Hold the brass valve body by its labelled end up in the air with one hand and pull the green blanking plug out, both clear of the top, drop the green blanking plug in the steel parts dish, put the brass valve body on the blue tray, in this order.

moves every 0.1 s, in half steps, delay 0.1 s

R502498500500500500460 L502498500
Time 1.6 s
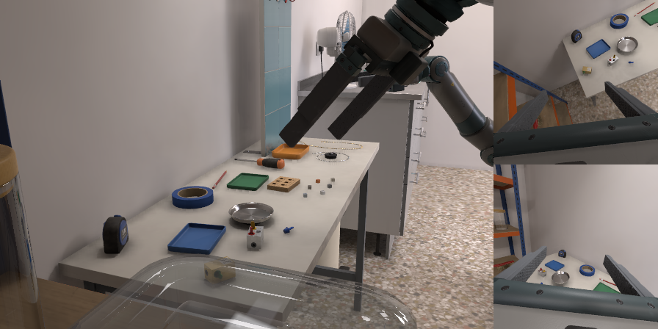C517 R562535544405507470470506595128e687589571 L520539403444577530560513579128e580502302

R499502494500500500460
R492508483501498498460
R476522463503496495465
R460536440504496493500
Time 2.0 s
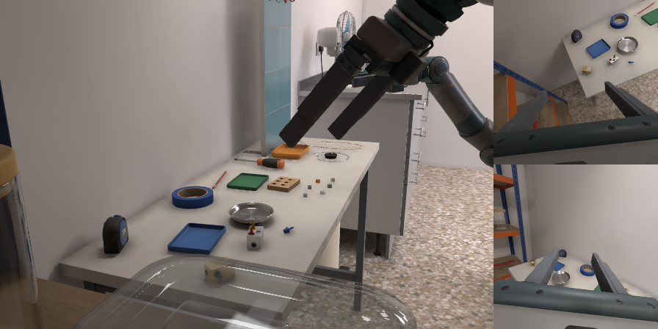C517 R562536543405508470470506595057e687589570 L520539403444577530560512579128e580502302

R445550419506494490500
R435558405507494488500
R431562397509492485500
R430564394509492485500
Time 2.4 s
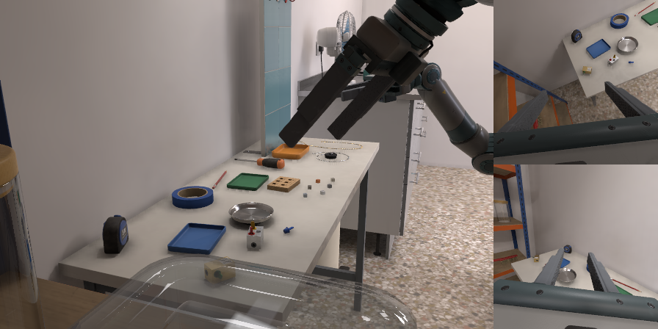C517 R551545528407515467467504594052e675593563 L520539403444577530560512579128e580502302

R430564392509492485500
R429564394509492485500
R429564394509492485500
R429564394509490485500
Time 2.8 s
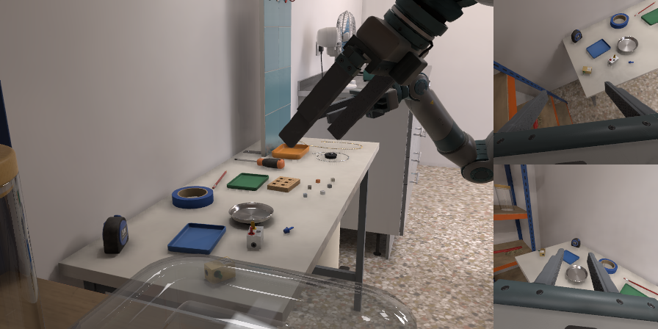C517 R541554514410523464464503593052e665595556 L520539403444577530560512579128e580502302

R430564394509490485500
R430564394509492485500 L504496501
R430566394509492485500
R430566394509492485500
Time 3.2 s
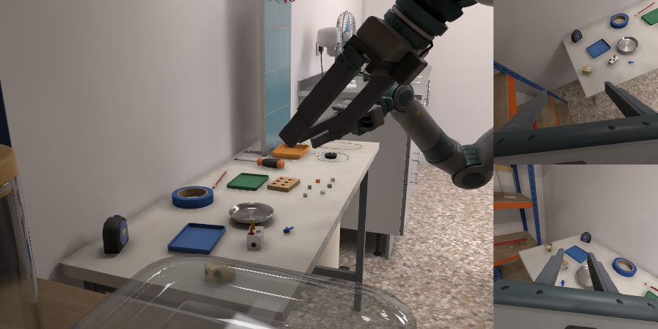C517 R528566495414532460459502591052e649596544 L520539403444577530560512579128e580502302

R430564394509492485500
R430564394509492485500
R430564394509492485500
R430564394509492487500
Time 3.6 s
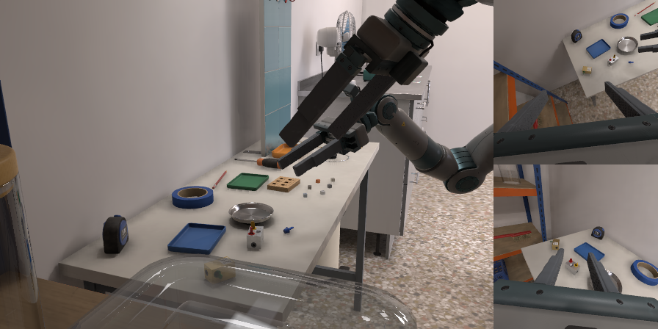C517 R518575480418540458455501589052e641595536 L520539403444577530560512579128e580502302

R431562396509492487500
R431564396509492487500
R429562396509492485500
R430562394509492485500e422444435
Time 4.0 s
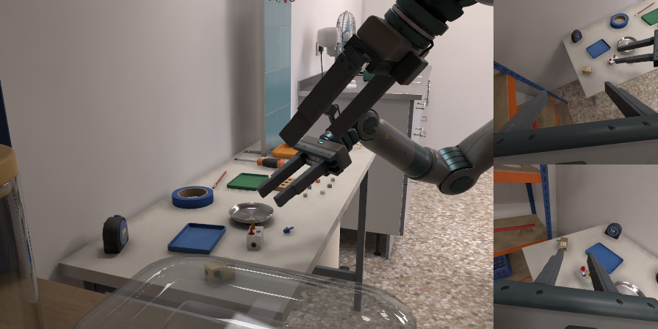C517 R506586463423548457451500587052e630591524 L520539403444577530560512579128e580502303

R438556406507492488500e425434455
R450544424506494490500e434432475
R468530452e454448489
R484514475
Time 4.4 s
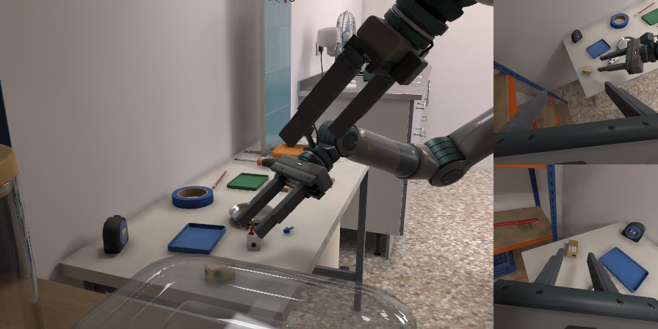C517 R496595448429555456447500585052e617580516 L520539403444577530560512579128e579502303

hold
hold
hold
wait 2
R502498501502500500500
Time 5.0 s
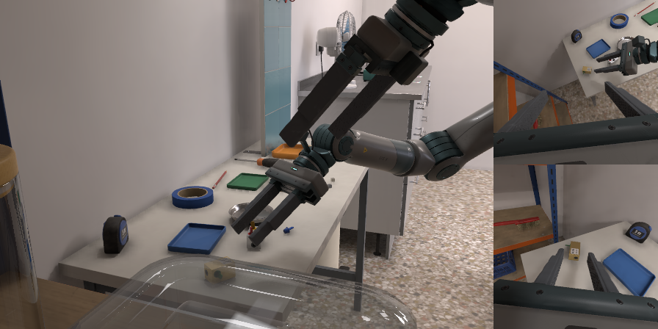C517 R495596447429555456447500585052e616578516 L520539403444577530560512579128e580502303

R504496501
R504494501
R504494501500500500500
hold
hold
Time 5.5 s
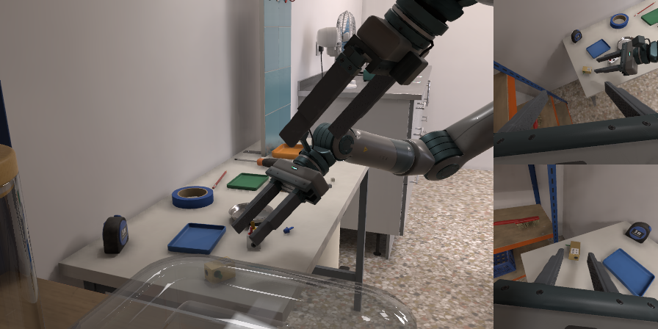C517 R495596447430556456447500585052e615578516 L520539403444577530560512579128e580502303

hold
R495514495
R485532489
R474550480e483484480
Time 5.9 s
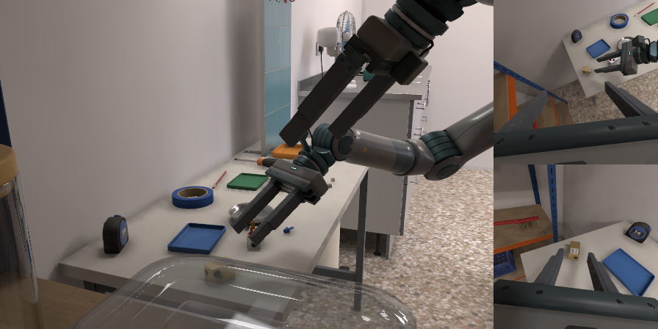C517 R494597446430556456447500585052e615578515 L520539403444577530560512579128e580502303

R465558476e475476475
R463554474e473472467
R463544476e475476459
R473532482e480480460
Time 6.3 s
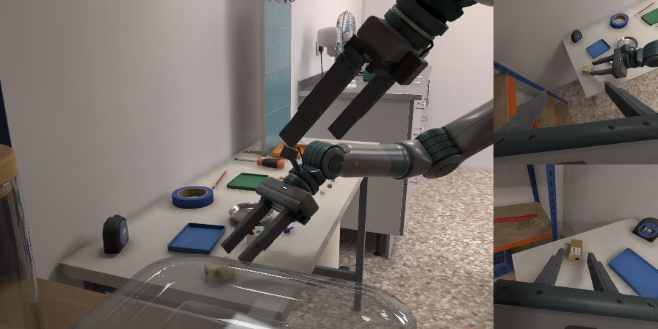C517 R488606442430556456447500585052e612575510 L520539403444577530560512579128e579502303

R480520486e486484466
R490510494500500500500
hold
R500500500
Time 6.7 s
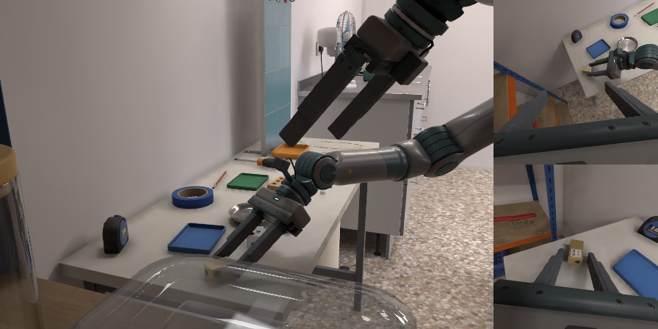C517 R485609440430556456447500585052e610573507 L520539403444577530560512579128e579502303

R502498500500500500460
R502498500500500500460
R502496500500500500460
R502496501500500500490
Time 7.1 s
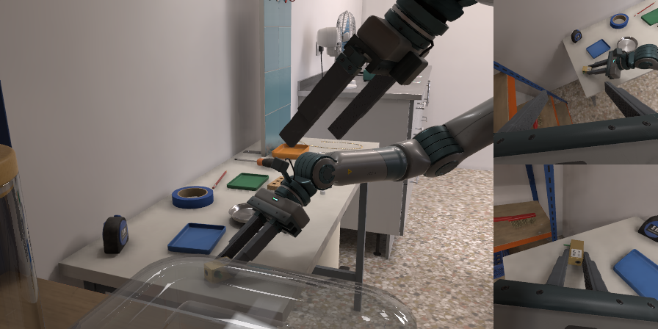C517 R485610440430556456447500585029e610573506 L520539403444577530560512579128e580502303

R502496501500500500490
R502496501500500500490
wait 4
R502482500 L496502516500504502460
R502466501 L487508532501508504460
R503434503 L470518563500516508460
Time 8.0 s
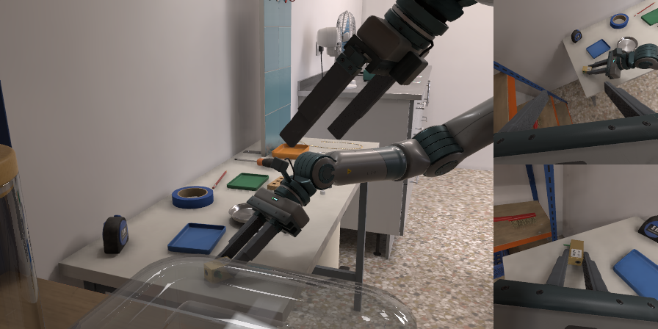C517 R485609440430556456447500585029e610573506 L520539403444577530560512579111e579502303

R503412512496500501500e485468532 L459528591501522512460
R507410537491500498500e486460559 L449536618501528514460
R508422564486502495500e493464574 L448540630502532516460
R511444594482504492500 L454544637502534518469
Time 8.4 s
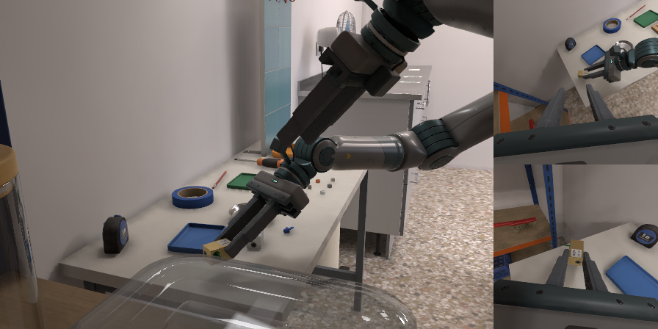C517 R485599442430556456447502585029e608569511 L514543415444574536567515572048e568508309

R511458613477506489500 L461546642503536520500
R510466623475506490500 L470548643505536519500
R511470627474506488500 L474550644505536519500
R509472630474506488500 L474552644505536519500
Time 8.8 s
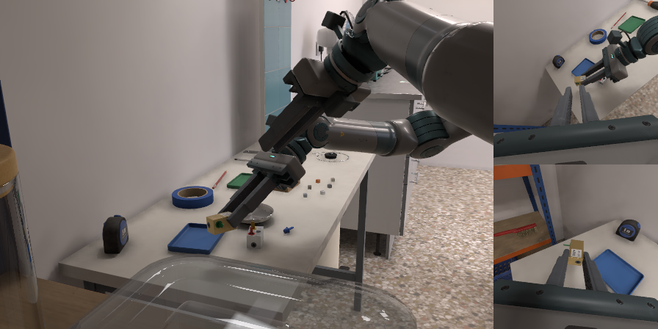C517 R486591460432555451450515585030e611566527 L505551439446568549579522557017e550522325

R510472631474506488500 L471550643503536520500
R510472631474506488500 L467550642503536520500e445570594
R511472629474506488500 L463548643503536520500e449564595
R511472629474506488500 L461548642503536520500
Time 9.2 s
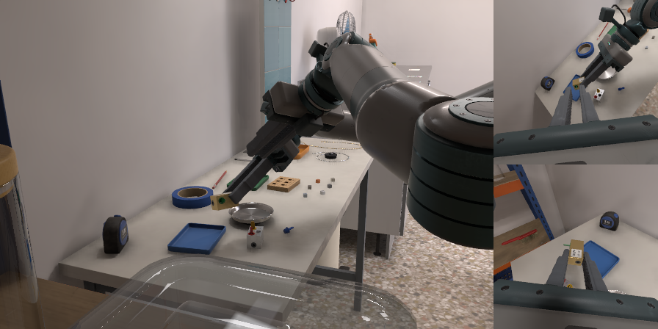C517 R487588481435553445455531584030e614564538 L500560462450562560586529541017e541533340

R511472629475508490500 L461548642502536518500
R509470630475508490500 L460548640502536518500
R510472625475506490500 L462546637504534517500
R510474607479506491500 L468538619504530517500
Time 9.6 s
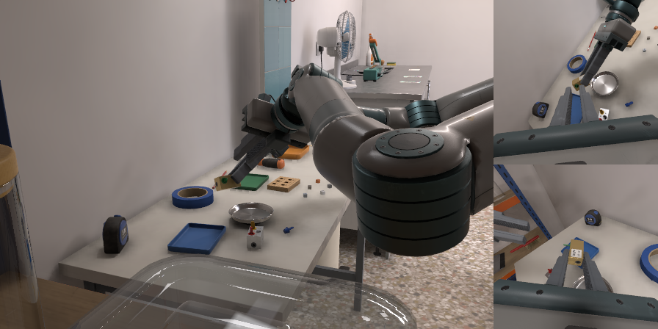C517 R488585498436549441459543581030e616562543 L494567481457558569590536526017e536540352

R508480581484504494500 L475528593503524514500
R506486548 L485516557
L493504529501508506500
hold
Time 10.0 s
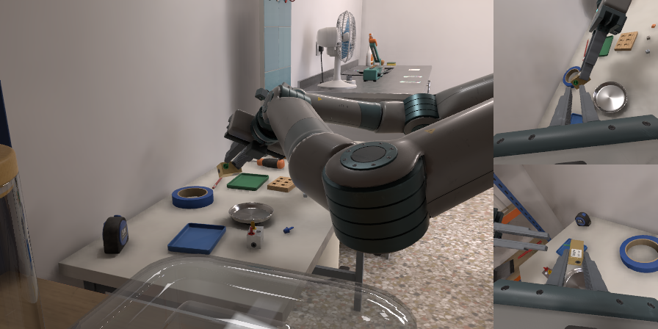C517 R489582513437546438463553577030e617559547 L490573498463554576590542514017e532546364

R505494503498500500500
R504494501
hold
hold
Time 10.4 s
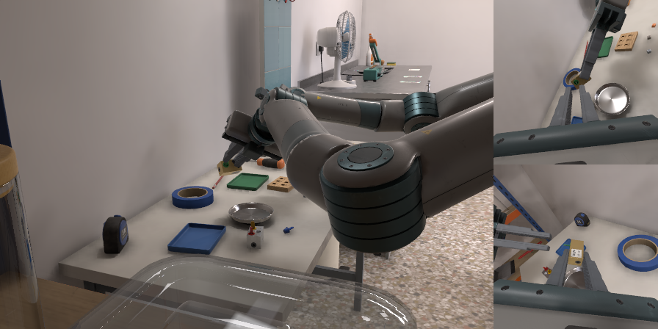C517 R489582514437546438464553576030e617558548 L489573499463553576589543513017e532546365

hold
L504496499
R506496499 L506494499
hold
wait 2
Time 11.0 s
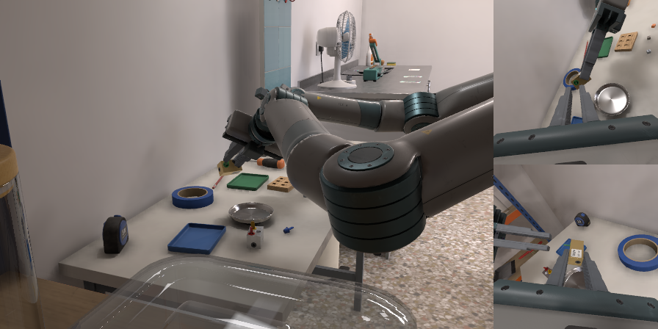C517 R489582514437546438464554576030e617558548 L489573499463553576589543513017e532546365

hold
L500504508
L496512517501498498500
L491522529
L486528536
L486526536502498500500e494516543
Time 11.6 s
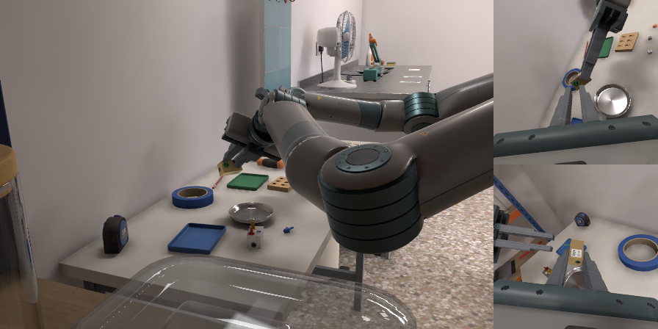C517 R489582514437546438464554576030e617558548 L488575502463553576590542514017e532548368

L488522534
L492514525
L494508518
L499504511
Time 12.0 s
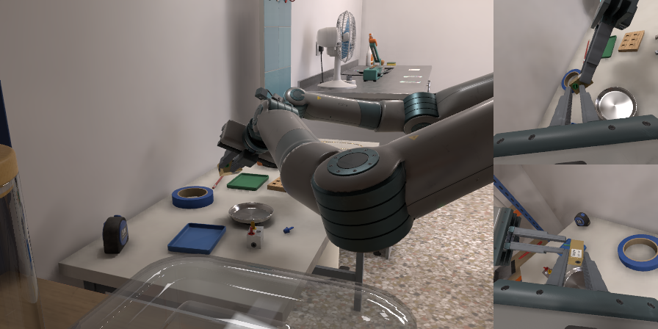C517 R489582514437546438464554576030e617558548 L486579506463553576590542514017e531549372

hold
hold
L502498501500500500483
hold
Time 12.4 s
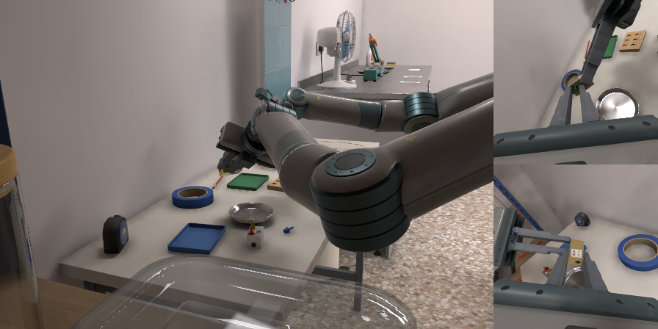C517 R489582514437546438464554576030e617558548 L485580508463553577590542514017e531550373

hold
R504494499
hold
L504496499
L505494497
L507492494
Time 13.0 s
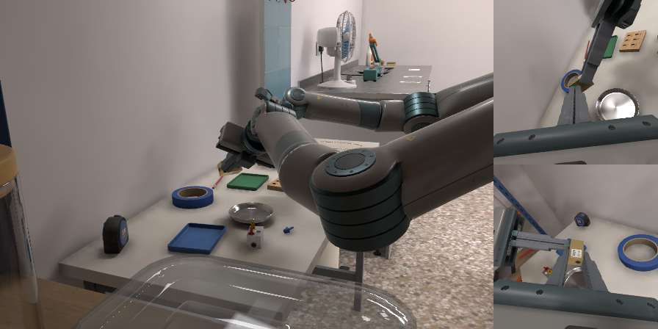C517 R489582514437546438464554576029e617558548 L485580507463553577590542514001e531550373

L508490490
L509488487
L513486485500500500500
L514482480
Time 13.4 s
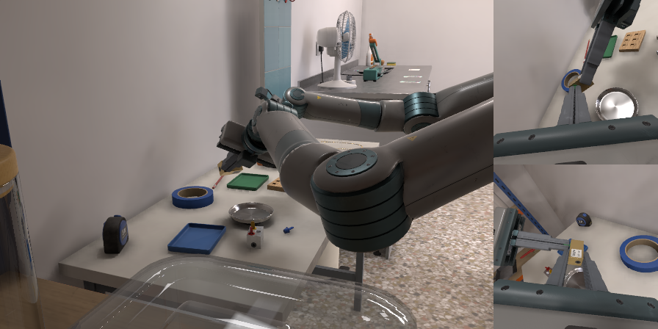C517 R490581513438546436462554575029e617558547 L486579506463553576590542515001e531550373

L517478475
L519474470
L521474468
L515482478
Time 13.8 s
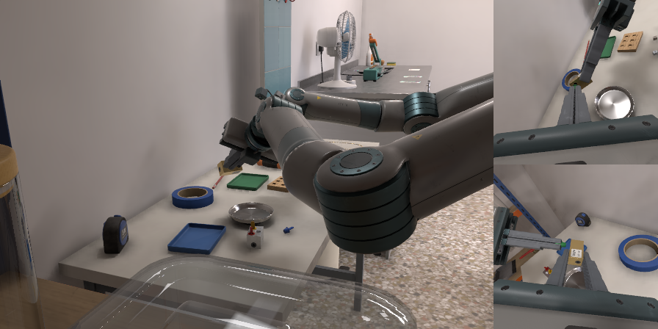C517 R489582514437546437464554576029e617558548 L488576502463553576590542515001e532548368

hold
L505494497
hold
hold
hold
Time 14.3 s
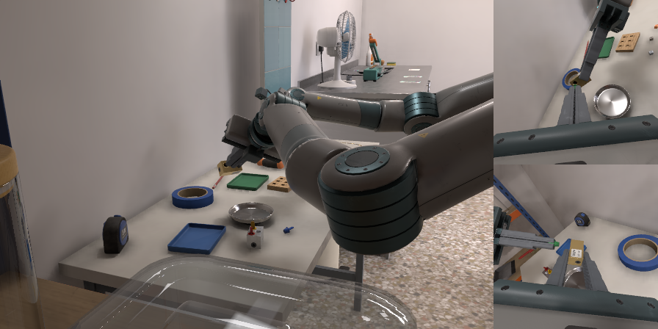C517 R489582514437546438464554576029e617558548 L489575501463553576590542514001e532547366

L507506502501500496500
L514518505501502489500
L525542508501502477500
L533560510502504467500
L542576512502506456500
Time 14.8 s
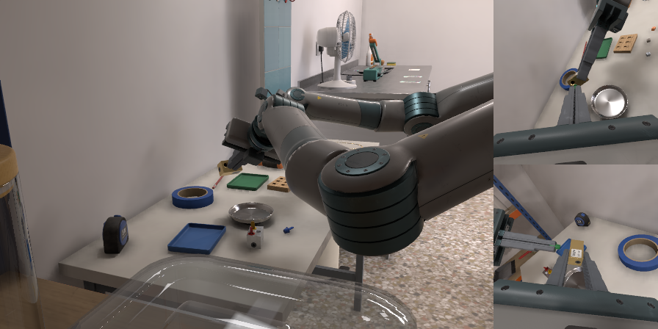C517 R489582514437546438464554576029e617558548 L491579502467555577593535514001e532549367

L547584513503506452500
L547588515503506452500e501522522
L545588514502506456500
L531578509503504468500
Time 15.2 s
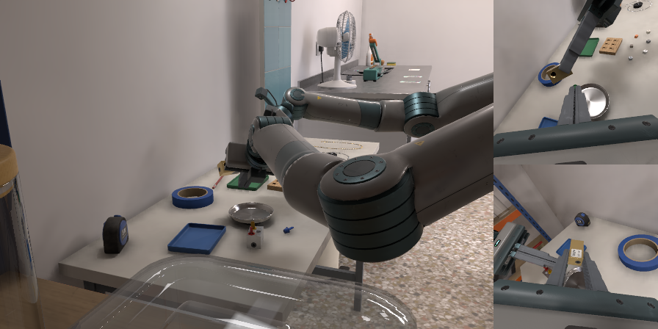C517 R489582514437546438464554576029e617558548 L496591503482560578598514512001e533551369

L520564505
L511542501
L506522501500500498500
hold
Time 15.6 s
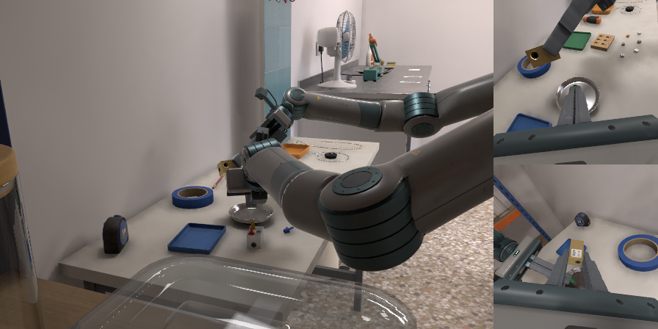C517 R489582514437546438464554576029e617558548 L500603505492560579599500510001e534555371

hold
hold
hold
L502502500
L502508500
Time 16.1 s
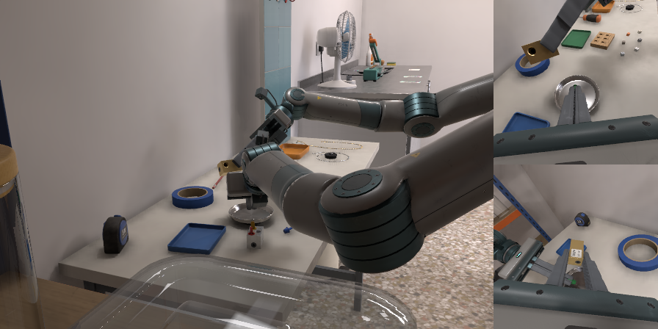C517 R489582514437546438464554576029e617558548 L500603505492561579599500510001e534556371

L502514500
L504516499
L504512499
hold
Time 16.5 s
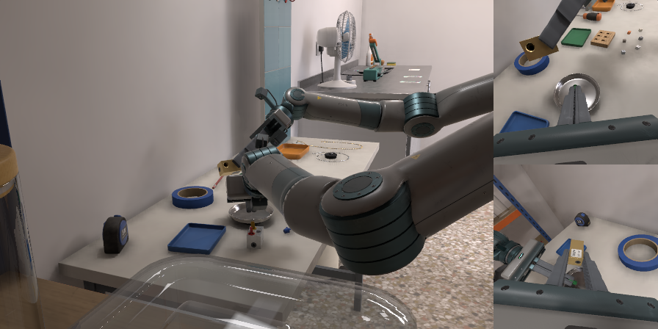C517 R489582514437546438464554576029e617558548 L500605504492561579599500510001e534556371

hold
L502496501500500500520
L502496501
hold
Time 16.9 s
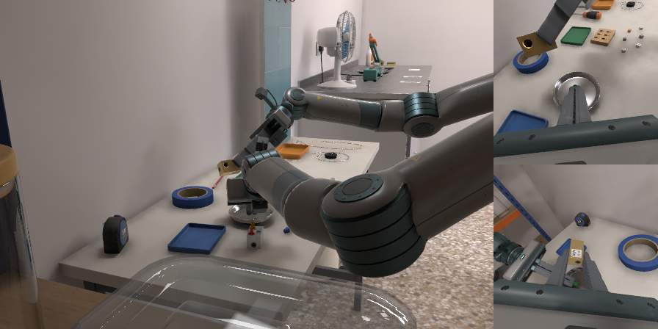C517 R489582514437546438464554576029e617558548 L500607504492561579599500510015e534557371

hold
hold
hold
L503474489
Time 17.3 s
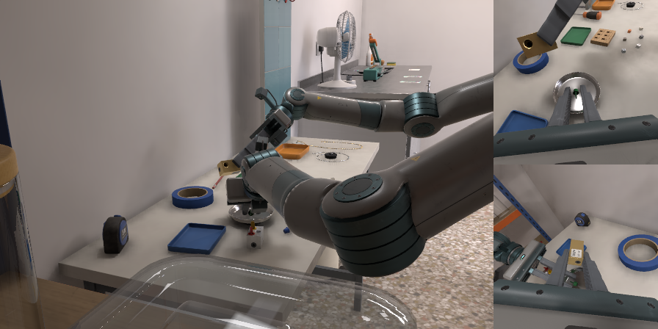C517 R489582514437546438464554576029e617558548 L500606504492561579599499510021e534557371

R503496497 L502450475
R496502484505502505500 L487430448
R487510466514502507500 L470428421
R475522440526504512500 L455432402
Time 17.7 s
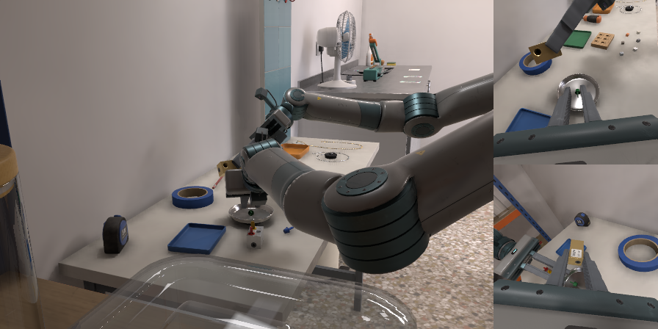C517 R488582512436547439463551578029e617559547 L498598498492561579599500510021e534552365

R464532420534504514500 L442438391
R456538406539506517500e473512439 L437442386
R453540400542506519500 L434444384
R452540398542506520500 L434446382
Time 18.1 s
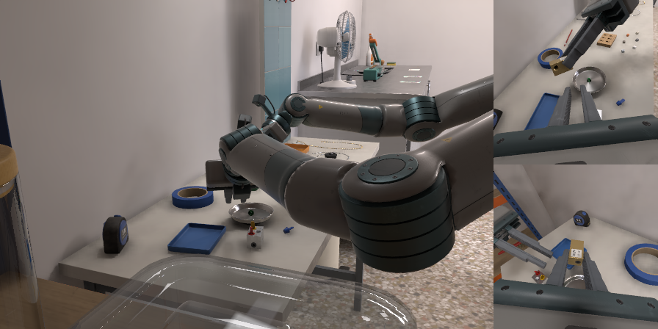C517 R483588501432552449463535586029e614560542 L490590483492561579599500510021e536547356

R452540398544504520500 L437446386
R456546404542504519500 L444450397
R462552415537504518500 L452458413
R475566440526504512500 L469470440
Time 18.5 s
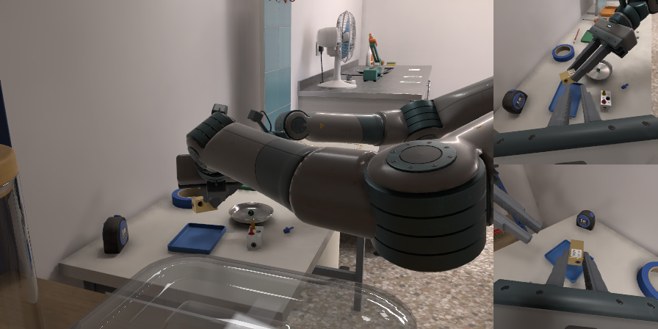C517 R474597484425556465463508593029e608561527 L478582464492561579599500510021e539540345

R487574466 L481480466
R497562488 L492488483
R503542497
R504520501500500502500
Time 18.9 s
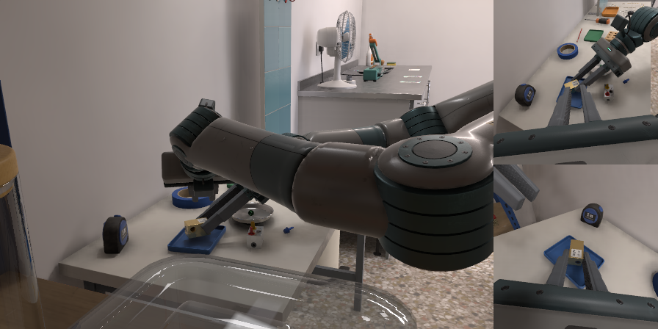C517 R472606480423556469464501593029e607563520 L476580459492561579599499510021e540539344

L504496499
hold
hold
hold
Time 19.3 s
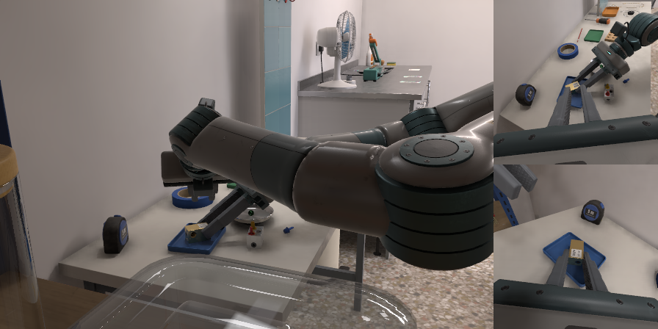C517 R472608480423555469464500593029e607564519 L476580459492561579599500510021e540539343

hold
hold
hold
L503498503
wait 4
R504496499500500500519
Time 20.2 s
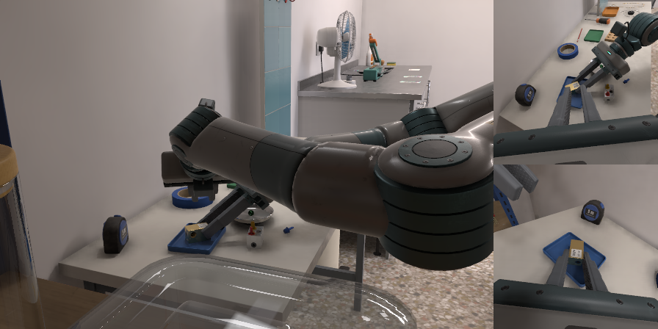C517 R472608480423555469464500593029e607564519 L476580459492561579599500510021e540539344

hold
hold
hold
R513484503
R529460509
